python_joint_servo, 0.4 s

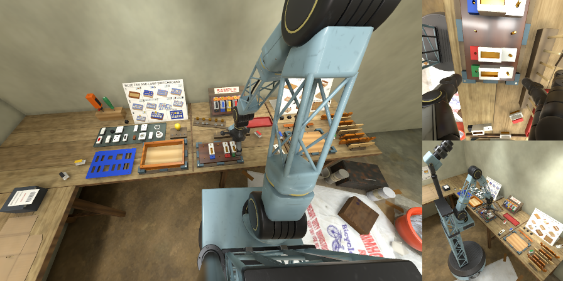R joints 1 24 6 138 -8 18 7, 490 30 96, 1 0 -100, 100 7 1, 131, tips 0 -78 176, 30 124 158, 0 75 178, -30 124 158. Torso joints 539. Base. Head -2 56. Camera 11 201 858, 56 -2 -83, -4 -100 0
arm.servo_j([0.022, 0.422, 0.101, 2.403, -0.136, 0.312, 0.126])
arm.gripper.move(0.131)
arm.move_thumb(0.000, -0.078, 0.176)
arm.move_index(0.030, 0.124, 0.158)
arm.move_middle(0.000, 0.075, 0.178)
arm.move_ring(-0.030, 0.124, 0.158)
torso.move(0.539)
base.move(0.000, 0.000, 0.000)
head.move(-0.039, 0.979)

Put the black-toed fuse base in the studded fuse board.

arm.servo_j([0.034, 0.406, 0.110, 2.401, -0.131, 0.335, 0.117])
arm.gripper.move(0.130)
arm.move_thumb(0.000, -0.078, 0.175)
